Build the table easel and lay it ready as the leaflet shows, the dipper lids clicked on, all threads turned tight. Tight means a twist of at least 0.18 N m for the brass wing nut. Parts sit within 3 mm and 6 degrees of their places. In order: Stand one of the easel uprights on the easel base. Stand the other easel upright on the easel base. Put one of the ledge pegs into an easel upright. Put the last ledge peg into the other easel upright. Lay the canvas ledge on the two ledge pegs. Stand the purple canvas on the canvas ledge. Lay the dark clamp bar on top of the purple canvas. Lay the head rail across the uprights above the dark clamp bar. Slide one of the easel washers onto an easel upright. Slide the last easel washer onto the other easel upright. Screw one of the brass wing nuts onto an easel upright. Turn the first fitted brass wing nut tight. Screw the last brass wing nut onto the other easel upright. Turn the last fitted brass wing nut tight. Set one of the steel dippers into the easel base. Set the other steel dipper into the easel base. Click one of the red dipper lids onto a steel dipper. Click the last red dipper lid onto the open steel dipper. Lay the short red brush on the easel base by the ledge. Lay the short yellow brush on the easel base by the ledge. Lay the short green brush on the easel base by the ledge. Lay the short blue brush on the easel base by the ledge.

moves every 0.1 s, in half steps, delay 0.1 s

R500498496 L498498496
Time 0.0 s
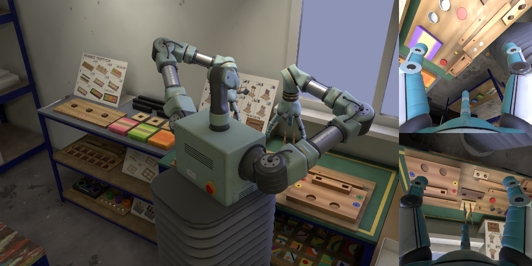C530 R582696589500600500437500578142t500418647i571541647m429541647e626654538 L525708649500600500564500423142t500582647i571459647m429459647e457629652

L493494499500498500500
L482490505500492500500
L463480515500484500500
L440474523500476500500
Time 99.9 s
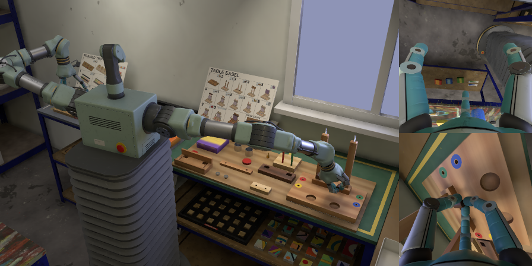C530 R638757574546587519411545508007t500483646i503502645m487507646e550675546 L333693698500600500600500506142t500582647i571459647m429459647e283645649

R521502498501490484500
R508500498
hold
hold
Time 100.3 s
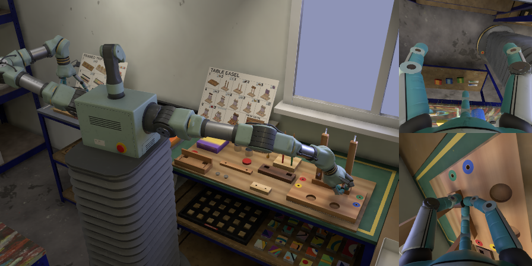C530 R641757574551584521414551504007t500483646i503502645m487507646e550677546 L333693698500600500600500506142t500582647i571459647m429459647e283645649

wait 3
R500496500
R501494502498500501500
R503492505
R501492506
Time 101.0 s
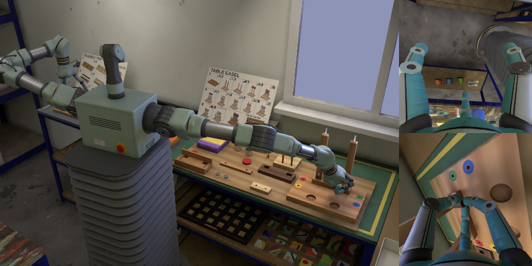C530 R641757574550584521414551504007t500483646i503502645m487507646e550677546 L333693698500600500600500506142t500582647i571459647m429459647e283645649

R501494506498500501500
R500496504
R502496504
R502496504
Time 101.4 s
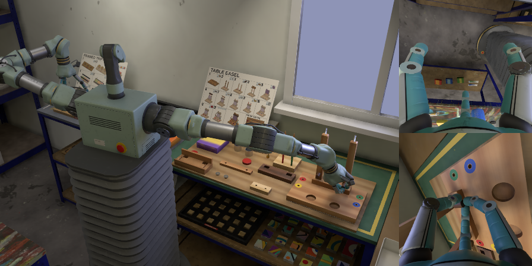C530 R642757575550584520414550503007t500483646i503502645m487507646e550678547 L333693698500600500600500506142t500582647i571459647m429459647e283645649

R503496505
R502496508
R505496509
R506496511
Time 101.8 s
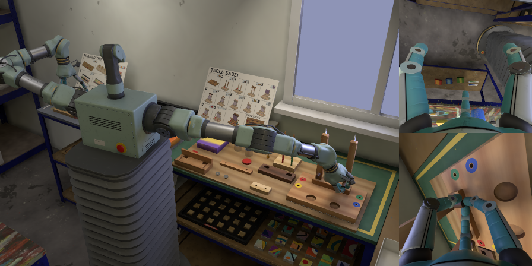C530 R642757576550584520414550503007t500484646i504502645m487508646e550679548 L333693698500600500600500506142t500582647i571459647m429459647e283645649

R496496497
hold
hold
hold
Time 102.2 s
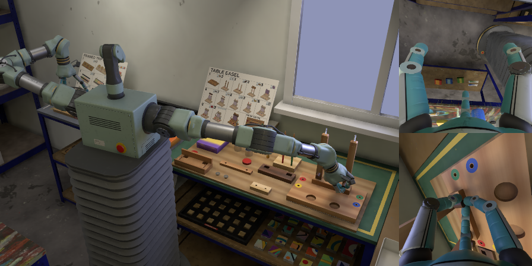C530 R642757576550584520414550503008t500484646i504502645m487508646e550679548 L333693698500600500600500506142t500582647i571459647m429459647e283645649

R497496499
hold
hold
R496496497
hold
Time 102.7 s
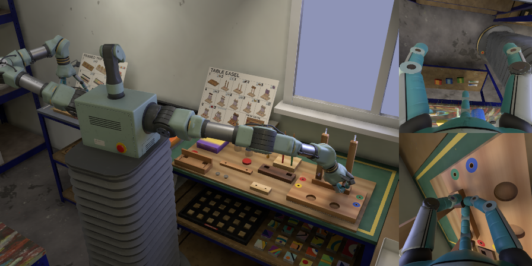C530 R642757576550584520414550503008t500484646i504502645m487508646e550679548 L333693698500600500600500506142t500582647i571459647m429459647e283645649

R494496494
R494498492
R494498492
R494498494
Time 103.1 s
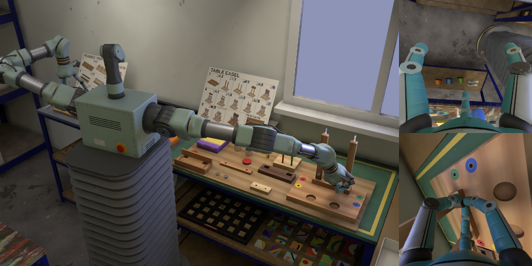C530 R642757575550584520414550503008t500484646i504502645m487507646e550678547 L333693698500600500600500506142t500582647i571459647m429459647e283645649

hold
hold
R499496498
hold
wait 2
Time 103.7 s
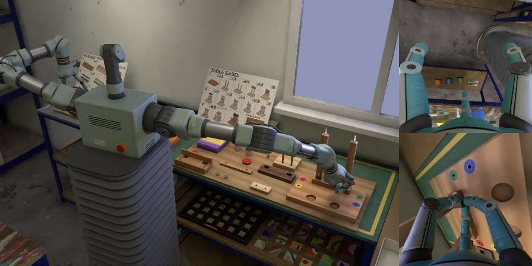C530 R642757574550584520414550503008t500484646i504502645m487507646e550678547 L333693698500600500600500506142t500582647i571459647m429459647e283645649

hold
R499496498498498501500
hold
R500494500498498501500
R499496503
R502496504
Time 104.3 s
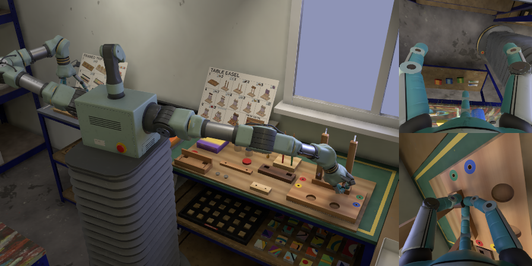C530 R642757574549585520413550502008t500484646i504502645m487507646e550678547 L333693698500600500600500506142t500582647i571459647m429459647e283645649

R502496504
R502496504
R502496504
R501496506
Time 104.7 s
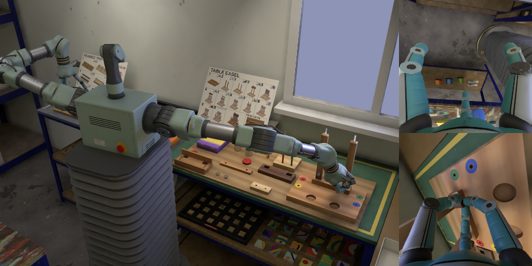C530 R642757575549585520413550502008t500484646i504502645m487507646e550679548 L333693698500600500600500506142t500582647i571459647m429459647e283645649

R503496510
R504496512
R496498497
hold
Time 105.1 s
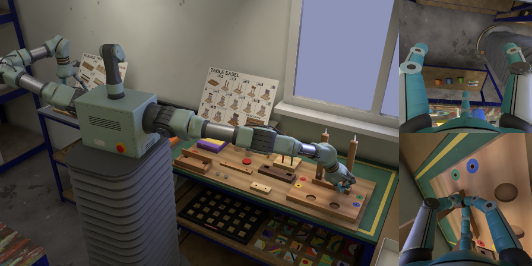C530 R643756576549585519413550502008t500484645i504503645m488508646e551680548 L333693697500600500600500506142t500582647i571459647m429459647e283645649

hold
hold
hold
hold
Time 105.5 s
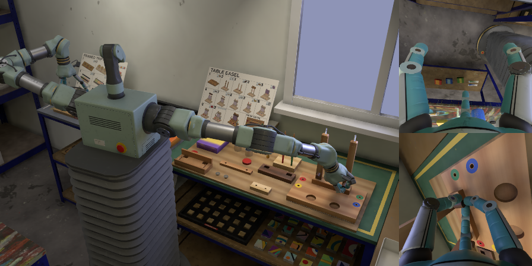C530 R642757575549585519413550502008t500484645i504502645m487508646e550680548 L333693698500600500600500506142t500582647i571459647m429459647e283645649

R497496499
R496496497
R495496496
R494496492
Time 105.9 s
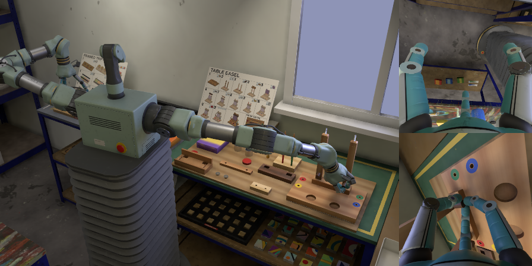C530 R642757575549585520413550502008t500484646i504502645m487507646e550679548 L333693698500600500600500506142t500582647i571459647m429459647e283645649

hold
R494494492
hold
hold
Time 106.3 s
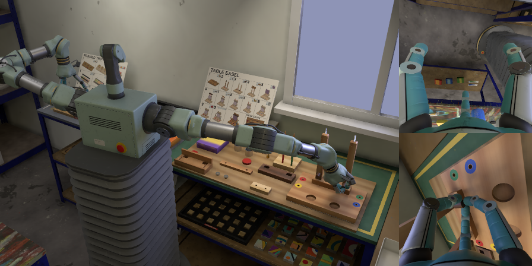C530 R642756574549585520413550502008t500484646i504502645m487507646e550678547 L333693698500600500600500506142t500582647i571459647m429459647e283645649

R497498499
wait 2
R499496498498500501500
R499496498496498502500
R499498498495498503500
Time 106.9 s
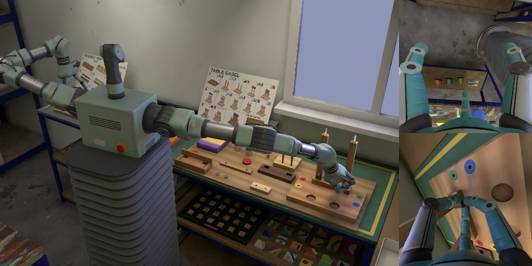C530 R642756574549585519413550501008t500484646i504502645m487507646e550678547 L333693698500600500600500506142t500582647i571459647m429459647e283645649

R499498498496498505500
R502496499
R501496502
R502496504
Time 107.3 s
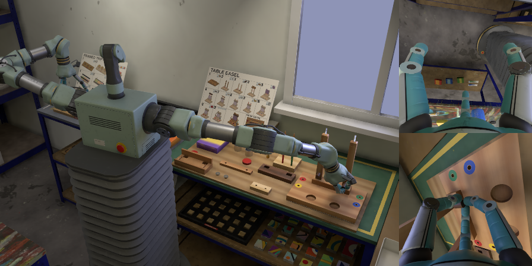C530 R642757574547587518412548499008t500484646i504502645m487507646e551680549 L333693698500600500600500506142t500582647i571459647m429459647e283645649

R500498504
R501496506
R503496505
R504496507
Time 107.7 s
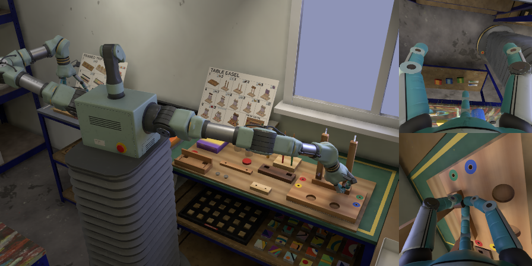C530 R642757575547587518412547499008t500484646i504502645m487507646e551681549 L333693698500600500600500506142t500582647i571459647m429459647e283645649

R505496509
R497496499
hold
hold
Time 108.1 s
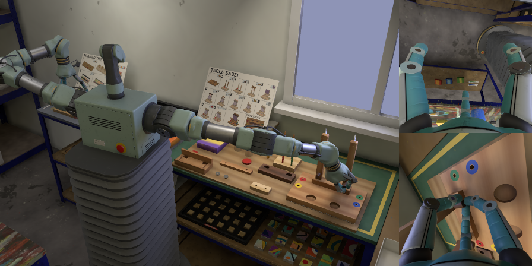C530 R643757575547587518412548499008t500484645i504502645m488508646e551682550 L333693697500600500600500506142t500582647i571459647m429459647e283645649

hold
hold
hold
R497498499
R496498497
